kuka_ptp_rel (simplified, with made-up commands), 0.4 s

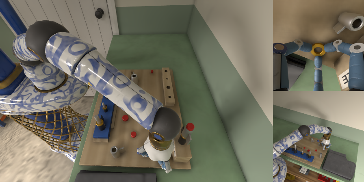R joints 37 59 11 60 -10 61 -27, 577 -321 864, 0 0 -100, 100 0 0, 28, tips 0 -23 132, 19 11 133, -18 10 133. Torso joints 535. Base. Camera 532 -466 1402, -6 64 -76, 100 4 -4

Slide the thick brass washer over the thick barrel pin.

PTP_REL {A1 0.04, A2 -0.68, A3 0.04, A4 0.18, A5 0.08, A6 0.49, A7 -0.03}
GRIP(12.3)
SET_thumb({thumb_x 0.0, thumb_y 2.3, thumb_z -0.4})
SET_index({index_x -2.9, index_y -1.3, index_z -0.1})
SET_middle({middle_x 2.8, middle_y -1.5, middle_z -0.2})
